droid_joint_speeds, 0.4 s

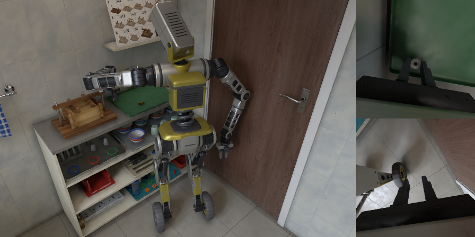R joints 16 45 -112 70 0 -23 106, 81 -330 466, 0 0 -100, 0 -100 0, 30. L joints 65 59 -77 86 78 -81 -39, 468 357 840, 0 0 -100, -91 -42 0, 23. Torso joints 411. Base. Camera -1228 371 1743, 81 -23 -55, -27 -96 0

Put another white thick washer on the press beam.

[0.00, 0.00, 0.00, 0.00, 0.00, 0.00, 0.00, 0.73, 0.10, 0.21, 0.09, 0.24, 0.09, -0.18, -0.03, 1.00, 0.000, 0.000, 0.000, 0.000]
